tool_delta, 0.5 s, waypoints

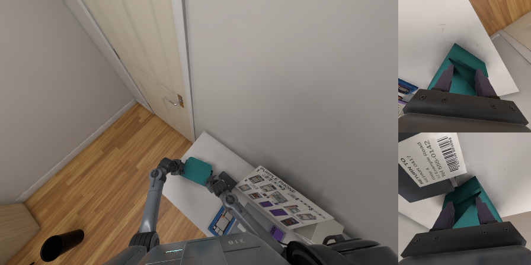R 68 950 22, -20 96 22, -74 -1 -67, 51. L -116 951 98, 30 96 0, -3 1 100, 51. Base. Head -7 69. Camera 1863, 0 93 36, 100 0 0

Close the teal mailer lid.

R495501474501501500499 L500496492499500500499
